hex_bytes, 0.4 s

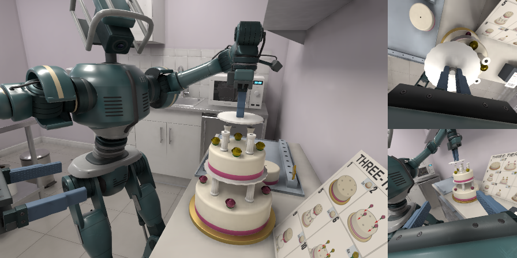R -211 199 316, 69 9 72, 72 0 -69, 110. L 140 136 603, 0 100 0, -23 0 -97, 17. Base. Camera 438, 1 30 95, 100 -4 0

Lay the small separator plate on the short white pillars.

800800800800800800000811A0582A80B7F87FEE8E800800800
